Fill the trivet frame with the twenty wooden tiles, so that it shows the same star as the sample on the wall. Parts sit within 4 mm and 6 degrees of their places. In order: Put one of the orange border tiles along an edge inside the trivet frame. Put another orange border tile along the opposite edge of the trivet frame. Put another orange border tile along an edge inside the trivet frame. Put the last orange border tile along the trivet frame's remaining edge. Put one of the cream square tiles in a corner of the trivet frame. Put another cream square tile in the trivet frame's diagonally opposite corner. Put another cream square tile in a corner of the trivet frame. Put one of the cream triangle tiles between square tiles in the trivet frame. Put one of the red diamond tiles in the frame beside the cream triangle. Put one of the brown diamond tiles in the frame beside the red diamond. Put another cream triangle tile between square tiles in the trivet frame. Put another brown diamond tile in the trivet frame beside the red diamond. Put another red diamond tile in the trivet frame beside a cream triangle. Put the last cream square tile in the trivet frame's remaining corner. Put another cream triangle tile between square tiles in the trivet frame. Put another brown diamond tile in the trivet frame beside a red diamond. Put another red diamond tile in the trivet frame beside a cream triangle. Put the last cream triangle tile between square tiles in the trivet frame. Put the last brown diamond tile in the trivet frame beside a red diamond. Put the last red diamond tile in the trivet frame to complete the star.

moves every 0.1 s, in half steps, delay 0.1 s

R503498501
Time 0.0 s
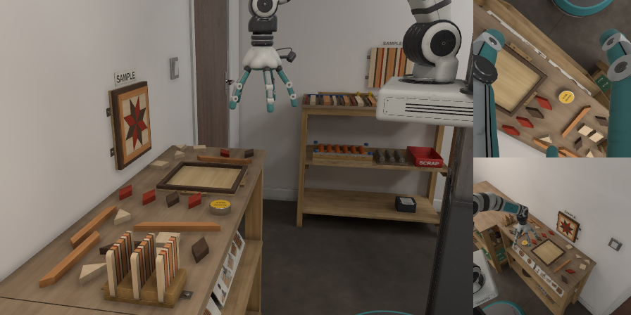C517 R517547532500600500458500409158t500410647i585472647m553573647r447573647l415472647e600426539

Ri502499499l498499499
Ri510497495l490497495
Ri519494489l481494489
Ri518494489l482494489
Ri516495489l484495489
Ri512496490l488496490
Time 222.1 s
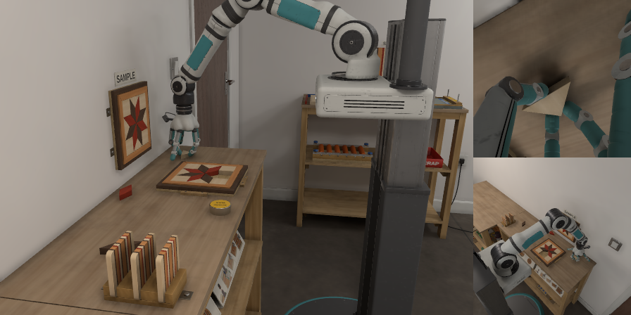C517 R452610623500600500600500501026t500479647i606465635m512517647r488517646l393465635e514472595

R531454452498456502500i500501500
R543460429498430502500i499500501m497495498l498500499
R549468421500412502500t500505498i498500502r503497499l498499498
R547476423500402500500t500506497i496501503r503496498l498499499
R545480427498400500500i497501502l499500499
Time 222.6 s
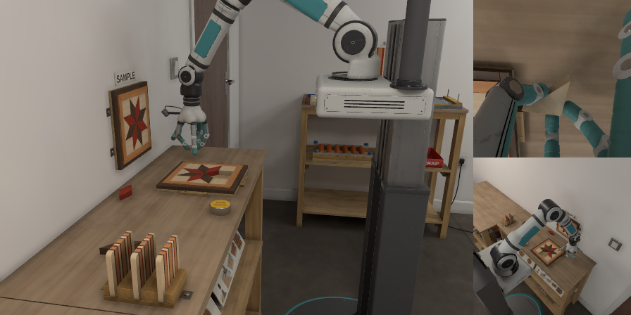C517 R462600606499600500577501563026t500479647i604466637m512517647r488517646l398467639e520455585

R543486431496400500500l499500499
R542490435496400500500m496495497
R542494435498400500500l503501502
R540498435498400500500l505501503
R540500435496400498500
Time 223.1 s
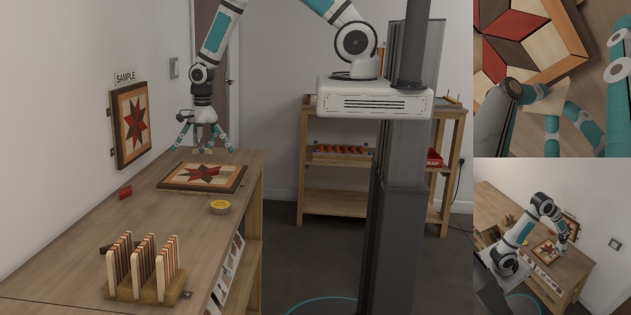C517 R473598587500600497494503600025t500479647i598468641m512517647r488517646l400467639e524448576

R542504435496400498500
R543506431498400498500l503501502
R545508427498400498500
R543510427498406498500
R542512433498418498500
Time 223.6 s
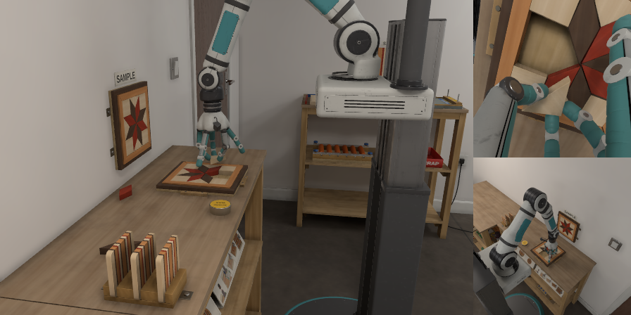C517 R483599570504600497422505562025t500479647i598468641m512517647r488517646l404468642e525445568

R538512441498436498500
R531510454498454498500
R522506468498470500500
R511502487
hold
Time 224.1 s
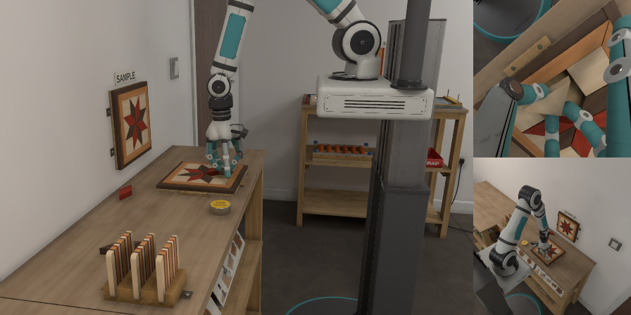C517 R491602557506600499402506520025t500479647i598468641m512517647r488517646l404469642e525445559

hold
Rr504497498
hold
hold
R502498504
hold
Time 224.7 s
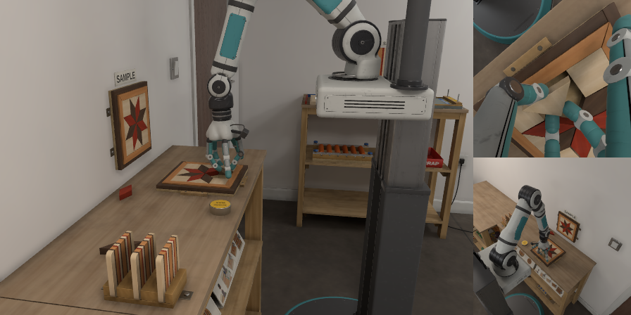C517 R491602557506600499402506520025t500479646i598468641m512517647r488517646l404469642e525445559

hold
hold
R500508504497498492500
R496516504497498484500
R492518505495498478500
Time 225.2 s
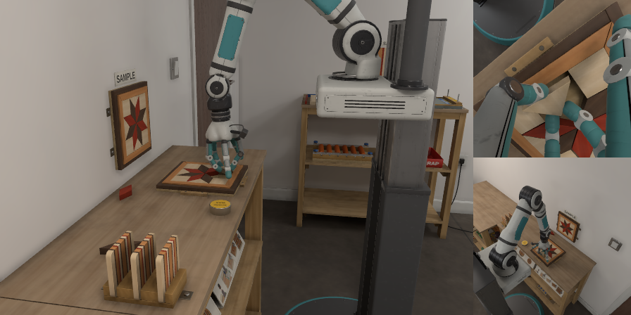C517 R491604558512599498403512519025t500479646i598468641m512517647r488517646l404469642e522448560

R494516504494500474500
R496514504495500478500
R498510502497500484500
hold
R502500500
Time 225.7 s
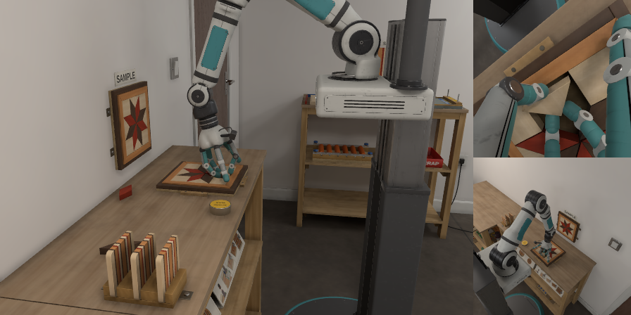C517 R490608558528596494406529518025t500479646i598468641m512517647r488517646l404469642e516455561

hold
R502500502
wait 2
Rt500503499i502499499m498497499r502498499
Rt500499500i501500500m500499500r500499500
Rm500501500r500501500
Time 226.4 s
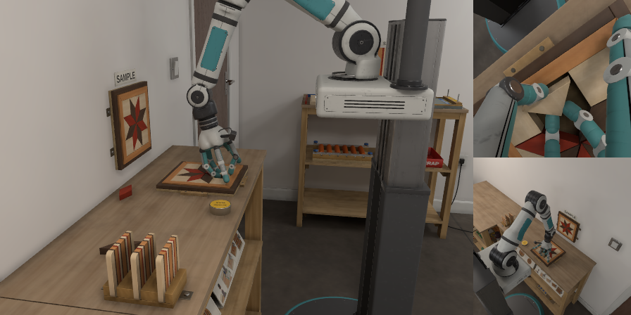C517 R490608558528596494406529518026t500479647i598468641m512517647r488517646l404469642e516456561

Rm500501500r499501500
Rt500500499m500501500
Rt500499500m501501500r499501500l499500499
Rt500497500m502503499r498503500
hold
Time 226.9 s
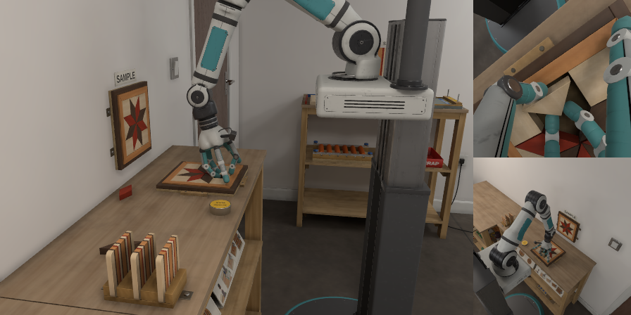C517 R490608558528596494406529518029t500477646i597469642m513518647r487519647l404469642e516456561

Ri507498495r499501500l491497494
Ri506498496m501501500l489497493
R508496501l490497493
R516496499i506498495
R520496497i506498495l497499497
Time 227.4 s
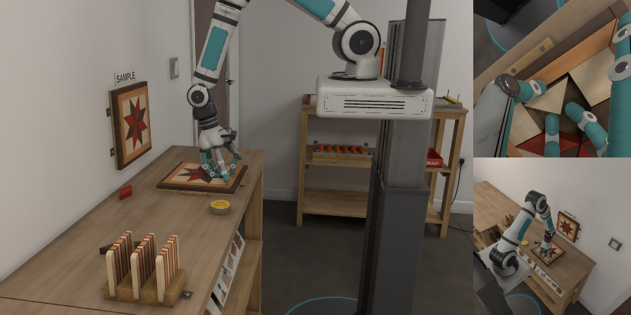C517 R490608558528596494406529518034t500475647i602467638m514520646r485520647l393465635e516455561

R516496499i507498494l494498494
Ri507498494
hold
R502498502i503499497l493498494
R498496502
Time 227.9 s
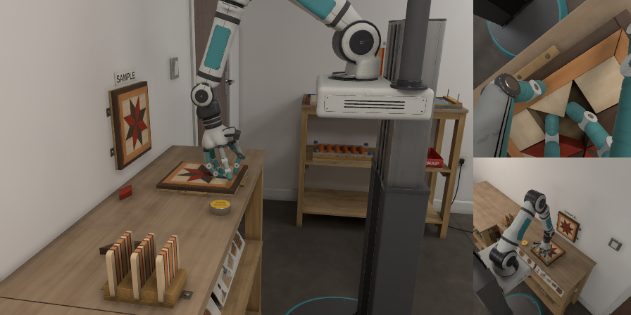C517 R492607557528596494406529518035t500475647i611464631m515521647r485520647l393465634e517454561

R496490502502500504500l496499496
R498480502503502510500l498499498
R502470500503500518500
R506462500504500526500i501499499l497499497
R508468499504500524500l498499498
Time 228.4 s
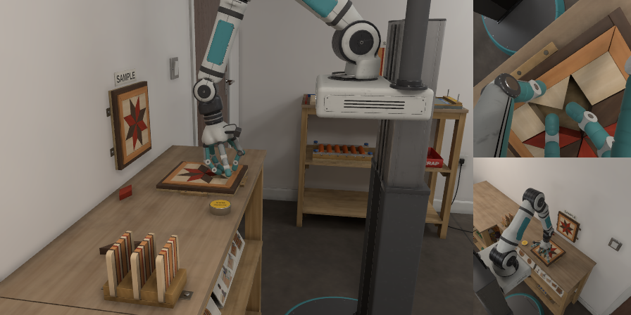C517 R491603557519598496404519519035t500475647i612464630m515521647r485520647l389464631e523446560

R504484502503500512500
R500496502
hold
hold
B500504500
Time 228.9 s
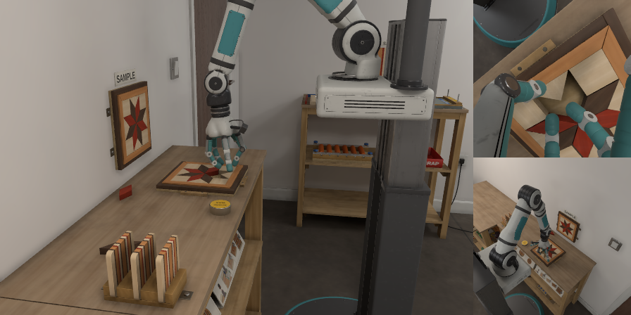C517 R492600557511599498403511520035t500475647i613463629m515521647r485520647l387463629e526444559

B500514500
B500525501
B500528501
B500520501
hold
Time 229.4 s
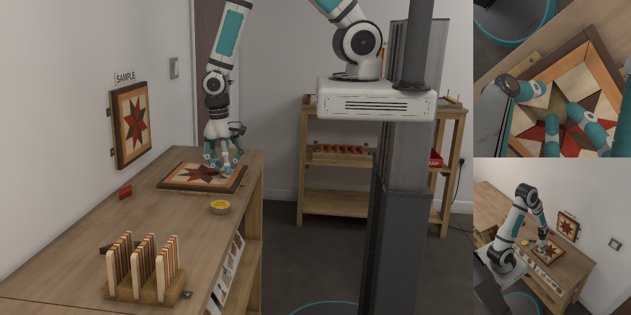C517 R490600549511599498403511519035t500475647i613463629m515521647r485520647l387463629e524444551

hold
R505496512498500502500
R502498500
hold
hold
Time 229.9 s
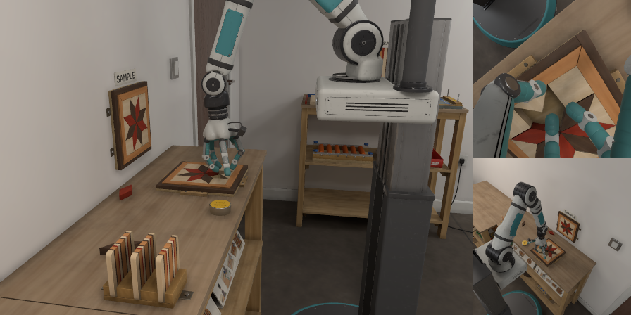C517 R490600547510599498402510519035t500475647i613463629m515521647r485520647l387463629e524444549

R502498502
hold
hold
hold
R493496482500492500500t500497500m502502500r498503500
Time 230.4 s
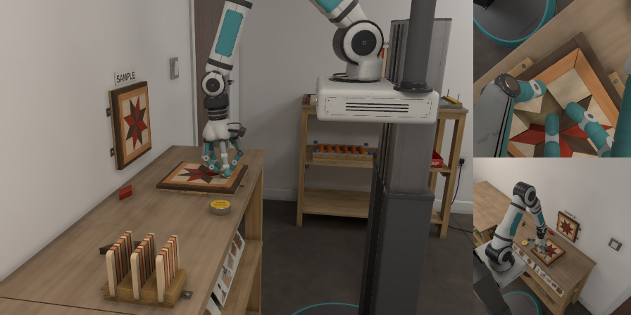C517 R490600547510599498402510519035t500475647i613463629m515521647r485520647l387463629e524444549

R482492463500484502500t500494500m503504500r497505500
R468490442500472502500t500495500
R459488422500462502500r498503500
R452488407500448502500
R445488397498436504500
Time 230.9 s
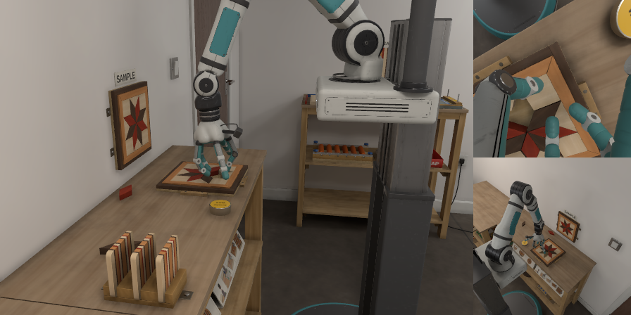C517 R483598535509600500400509499045t500470647i613463629m518524647r483525647l387463629e524445541

R443492393498430504500
R443494391498426504500
R443498393496422504500
R443500393496420502500
R443502393496420502500
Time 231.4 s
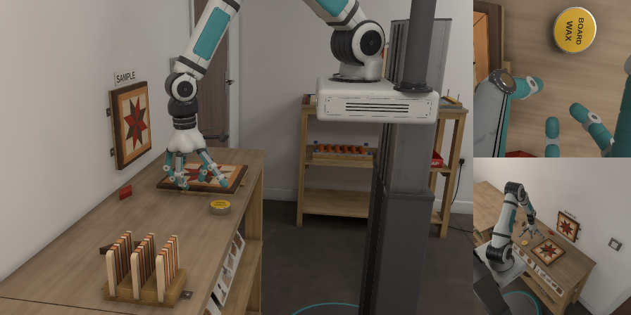C517 R466597503504600504427506432045t500470647i613463629m518525647r482525647l387463629e520454522

R443506393494420502500
R443508393494422502500
R443512395494424502500
R445514395496430502500
R445516397496436502500
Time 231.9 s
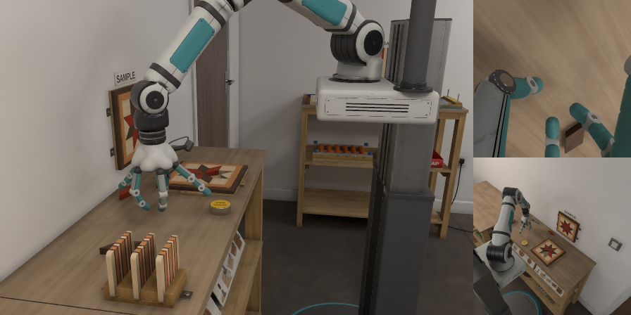C517 R449600473501600502492503400045t500470647i613463629m518525647r482525647l387463629e515472509

R450516409496448502500
R459514424496460500500
R470510446496472500500
R479506461496482502500
R491502481498492502500
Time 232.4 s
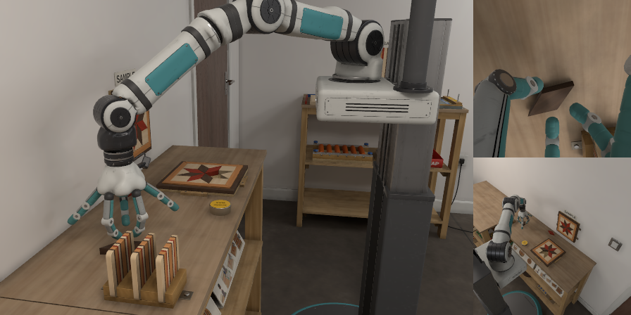C517 R438604453501600501530501405045t500470647i613463629m518525647r482525647l387463629e513491502

hold
hold
hold
hold
R500512502
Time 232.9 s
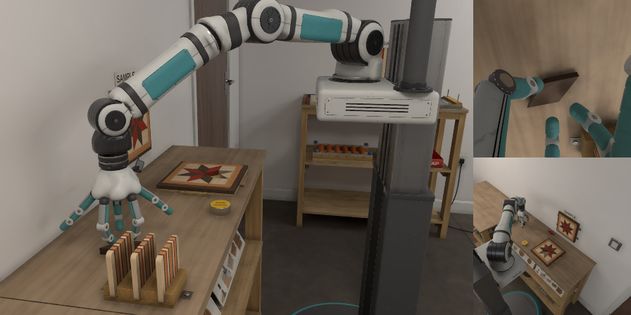C517 R437604450500600500533500406045t500470647i613463629m518525647r482525647l387463629e512494501

R500526500500502500500
R500528502
R502520502
R502512502
R502508502
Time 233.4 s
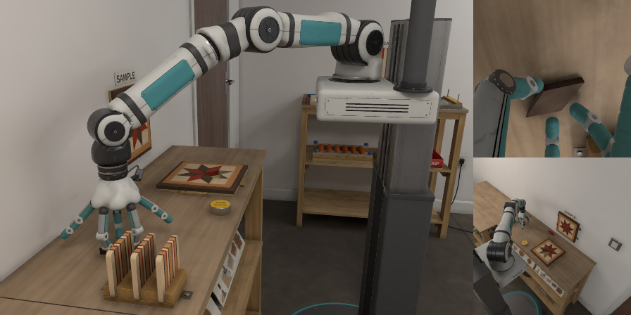C517 R436610450500600500532500405045t500470647i613463629m518525647r482525647l387463629e512501501

hold
hold
hold
R504496502
Rt500502500m499498500r501498500
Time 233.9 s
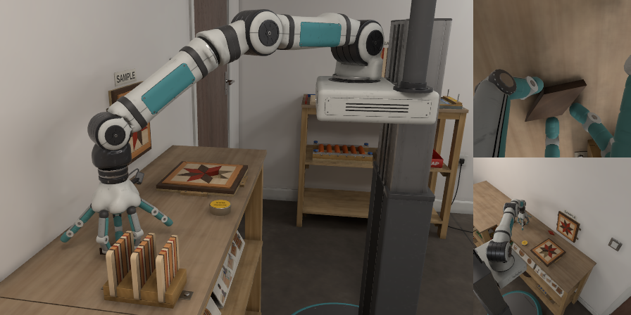C517 R436611450500600500532500405045t500470647i613463629m518525647r482525647l387463629e512501501

Rt500505500m497496500r503496500
Rt500505500m497496500r503496500
Rt500505500m497495500r503496500
Rt500501499m499499499r501499499
Rt500504498i497501503m497496498r502497498l501501501
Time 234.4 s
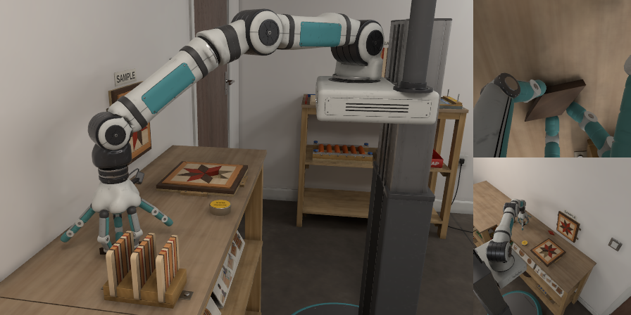C517 R436611450500600500532500405036t500475647i613463629m515521647r485521647l387463629e512501501

R502494502t500506497i494502505r503496498l505502504
R504480506500502500500i494502505m497496498l507502506
R507466514500506500500t500505498i494502505r502497499l506502505
R519466541500522502500i494502505l506502505
R532476568500540502500i494502505l506502505
